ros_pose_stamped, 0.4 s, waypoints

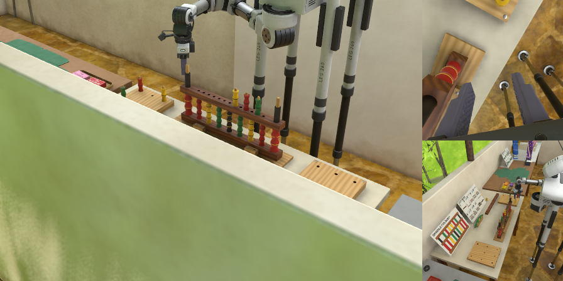R 479 -281 196, 0 1 -100, -76 -65 0, 44. Base. Camera 1873 991 1139, -64 -52 -57, -63 78 0
pose: {position: {x: 0.4787, y: -0.2806, z: 0.1957}, orientation: {x: -0.908, y: 0.420, z: 0.001, w: 0.003}}
gripper: {position: 0.0440}
base: {forward: 0.0000, left: 0.0000, turn_left: 0.000}

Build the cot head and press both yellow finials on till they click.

pose: {position: {x: 0.5104, y: -0.3739, z: 0.1136}, orientation: {x: -0.908, y: 0.420, z: -0.001, w: 0.000}}
